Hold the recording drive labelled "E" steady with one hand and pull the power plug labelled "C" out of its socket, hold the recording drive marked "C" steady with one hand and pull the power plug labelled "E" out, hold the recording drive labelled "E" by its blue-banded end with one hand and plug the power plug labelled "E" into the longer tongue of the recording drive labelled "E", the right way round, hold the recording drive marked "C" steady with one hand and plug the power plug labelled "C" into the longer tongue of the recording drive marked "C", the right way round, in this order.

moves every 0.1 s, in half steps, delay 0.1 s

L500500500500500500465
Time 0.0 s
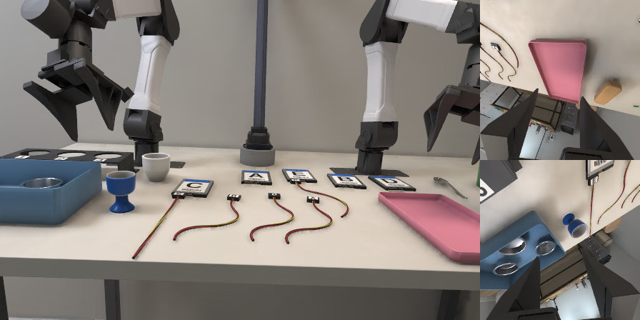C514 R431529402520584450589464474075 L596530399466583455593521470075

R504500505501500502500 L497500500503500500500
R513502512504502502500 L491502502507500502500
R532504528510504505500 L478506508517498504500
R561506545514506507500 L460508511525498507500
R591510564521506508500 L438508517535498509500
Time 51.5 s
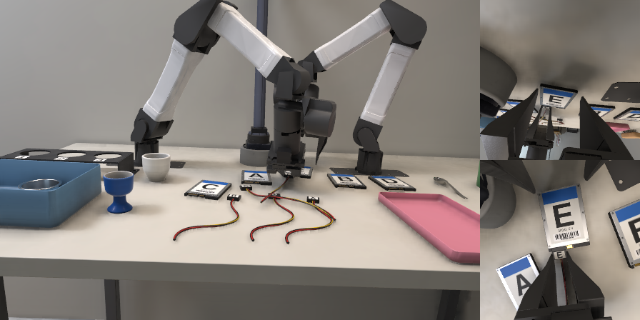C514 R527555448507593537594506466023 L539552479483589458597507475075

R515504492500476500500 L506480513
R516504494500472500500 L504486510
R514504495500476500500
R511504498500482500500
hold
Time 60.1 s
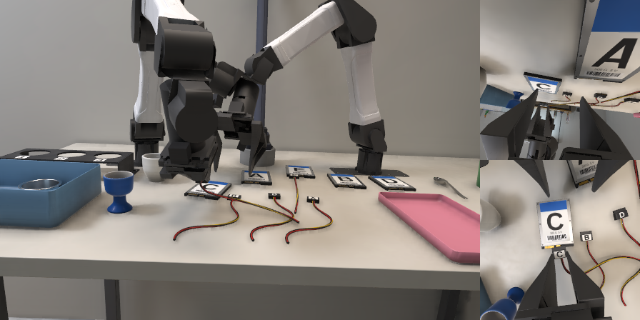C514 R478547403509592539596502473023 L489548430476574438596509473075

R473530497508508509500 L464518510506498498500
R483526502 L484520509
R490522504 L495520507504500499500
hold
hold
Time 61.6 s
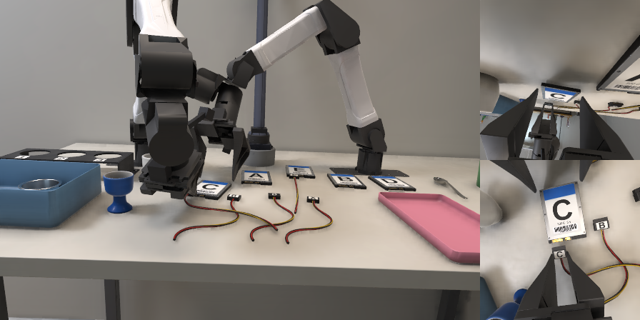C514 R473552401508590542594507468023 L482552431478577440596508474075

R496516498 L503528495
hold
R498510501 L504520499
L506518500
hold
hold
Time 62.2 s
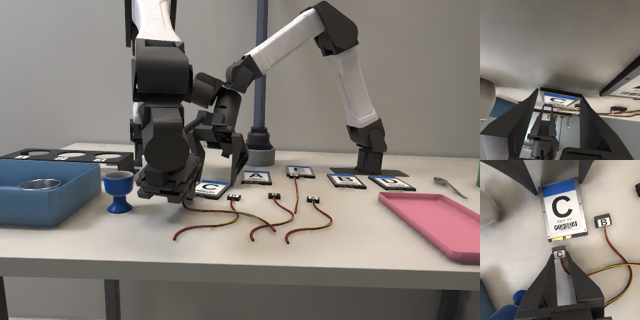C514 R472554401508590542594507467023 L482554430477577440596508474075

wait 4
R504502502500502497500 L503510500500500497486
R507498502497502497500 L500502500500500500500
R507498505 L500502500
R504500505 L503504500502500499500
R504496502496500498500 L511520506505500493500
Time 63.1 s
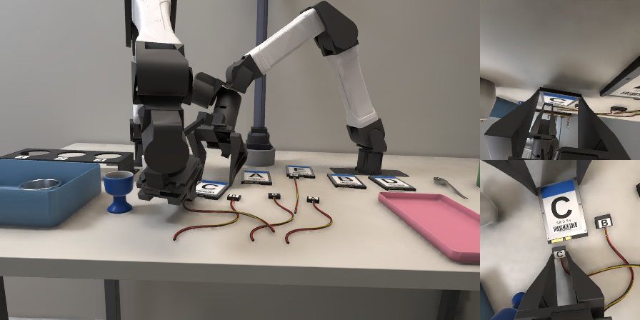C514 R473554402508590542594507466023 L481554430477577440596509474069

R506494500 L519534513508502488500
L522536513509502486500
L520536514
hold
L522536513
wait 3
R504496502497500500500
R503498503497498503500
R502498506
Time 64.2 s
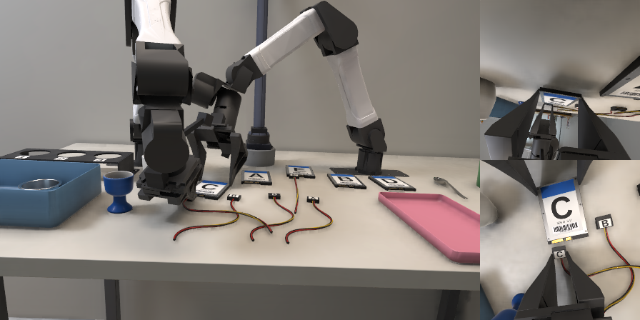C514 R473555402509591541594506467023 L482555430477577440596508474069

R504498507
R504498507496498501500
hold
R503498503498498501500
hold
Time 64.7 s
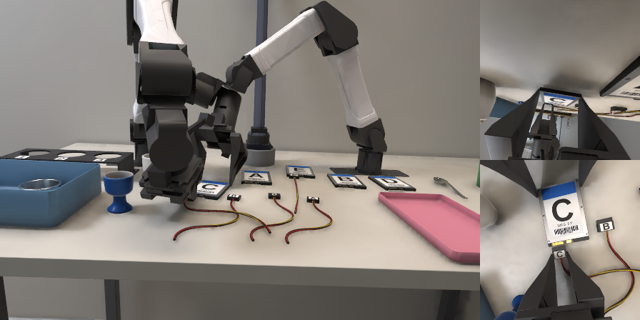C514 R473555403507591540594507468023 L482555430477577440596508474069

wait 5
R506500516506500500500 L515524490502496493500
R508502533514498501500 L508508461490488501500
R508508557527498503500 L500478409474474512500
R507514584541496507500 L494444354454458524500
R505516609552496511500 L496410310437442534500
R504518629563494514500 L500378272422428544500
R504518635568494514500 L500364258416422550500
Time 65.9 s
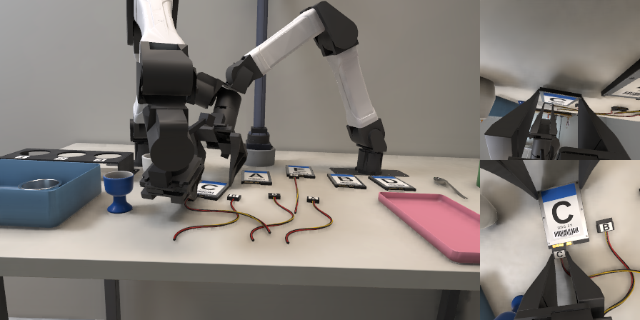C514 R473555404507591542594508468023 L482554427479575438597508477069

R505518639570494516500 L504356252413420552500
R505518639 L502354254
R505516634567494513500 L501364273420426549500
R510514603550496509500 L491414343444452533500
R514512565530498503500 L485466420472478517500
R514508531511500501500 L502508485494494500500
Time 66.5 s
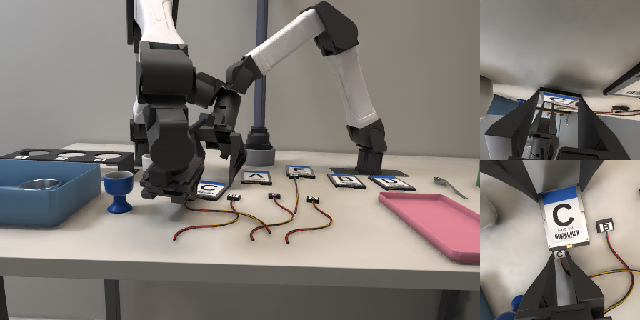C514 R473555404507591541595507468023 L482554426479575437597508478069

R511506498496500498500 L518538535514508485500
R509512476486500499500 L528546547518510481500
R507516462477500499500 L532548549520510480500
R507516459477500499500 L535548546518508479500
R507514465480500499500 L537548539
R507510483489500499500 L535546533516506478500
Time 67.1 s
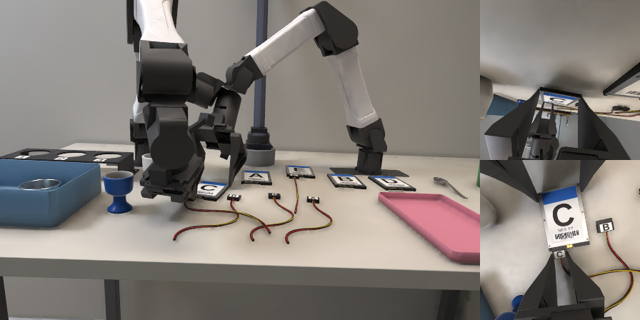C514 R473555403508592539594506468023 L481555429477576439596509475069

R508504501497500500500 L533544529514504480500
R508504503499500498500 L533542529
L533542529
R508506501497500500500
hold
R508504501497500500517 L531540526514504482510
R506504500 L521530518509504486500
R503502500 L515518511505502490500
R500500500500500500500 L508510506503502495500
R499496498 L504504502502500499500
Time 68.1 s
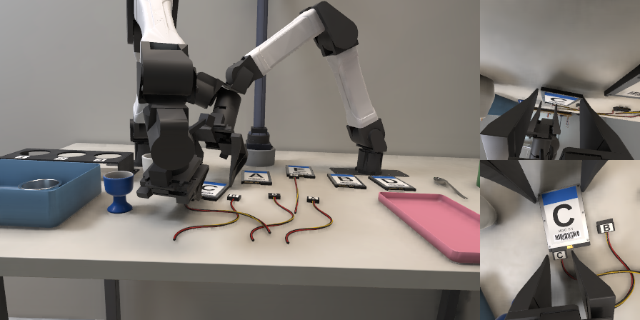C514 R473555403508592539594506468040 L481554428476576439596510475075

R497492497 L500494503
R498488494 L497484503501502502500
R496480490496500498500 L497476503
R498472486494498500500 L493466504
R500464484490496501500 L494450502500500503500
R501454483487494501500 L494436505
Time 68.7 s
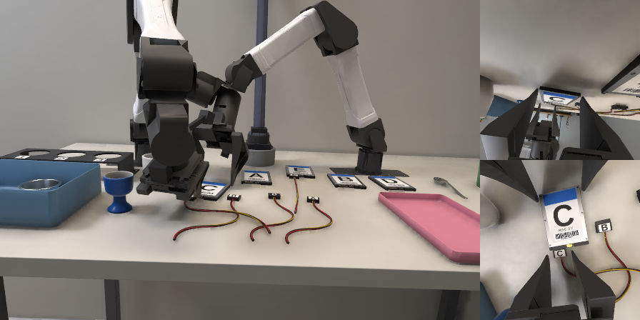C514 R473553402507592539595506468040 L481553429478576439596508475075

R498444480480496502500 L498424507
R496438480477500504500 L501418510500500503500
R491438481477502507500 L502422511
R488444484480504507500 L501430510
R491456487484504506500 L499446508498498504500
